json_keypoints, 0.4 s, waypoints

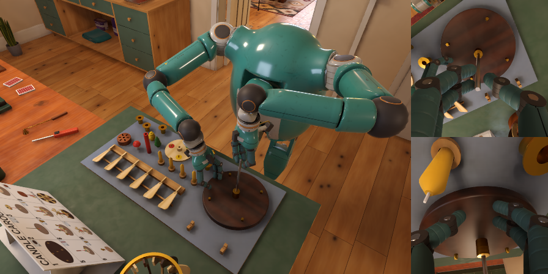R 439 -2 49, -8 36 -93, -100 0 8, 35, tips 0 -27 145, 12 25 147, -12 25 147. L 433 100 220, 0 1 -100, 56 83 1, 9, tips 0 14 145, 12 -12 147, -12 -13 147. Base. Camera 946 321 850, -59 -41 -69, -58 81 0
{"right": {"points": [448.5, -45.5, 160.2, 466.1, -2.4, 46.3, 411.7, -2.6, 50.9], "thumb": [0.0, -26.5, 145.4], "index": [11.5, 25.3, 146.8], "middle": [-11.5, 25.0, 146.8]}, "left": {"points": [433.2, 99.0, 340.2, 441.2, 112.2, 220.3, 424.8, 87.9, 220.1], "thumb": [0.0, 13.8, 145.2], "index": [11.5, -12.4, 146.6], "middle": [-11.5, -12.7, 146.7]}, "base": [0.0, 0.0, 0.000]}

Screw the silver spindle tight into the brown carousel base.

{"right": {"points": [448.9, -46.2, 157.1, 466.3, -3.5, 42.8, 410.3, -3.5, 48.1], "thumb": [0.0, -28.0, 146.1], "index": [11.5, 25.3, 146.9], "middle": [-11.5, 25.3, 146.9]}, "left": {"points": [431.3, 96.6, 339.6, 431.5, 107.5, 219.7, 430.0, 87.1, 219.6], "thumb": [0.0, 7.3, 145.7], "index": [11.5, -4.6, 146.7], "middle": [-11.5, -10.8, 146.4]}, "base": [0.0, -0.2, 0.000]}
